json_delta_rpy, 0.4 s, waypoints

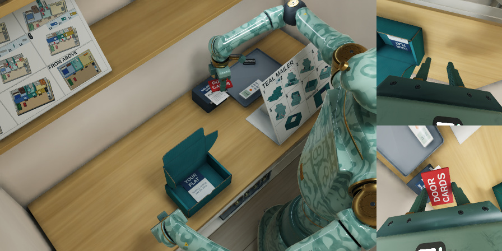R 439 -416 167, -1 0 -100, -37 93 0, 57. L 594 176 124, 23 -43 -87, 75 65 -13, 40. Base. Camera 421 614 1365, 9 -56 -83, -99 -9 -5

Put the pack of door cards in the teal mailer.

{"right": {"position": {"x": -28.2, "y": 114.6, "z": 13.8}, "rotation": {"roll": 0.3, "pitch": -0.1, "yaw": 7.7}, "grip": 0.50}, "left": {"position": {"x": -0.1, "y": 0.1, "z": 0.0}}, "base": {"forward": 0.0, "left": -0.1, "turn_left": 0.0}}
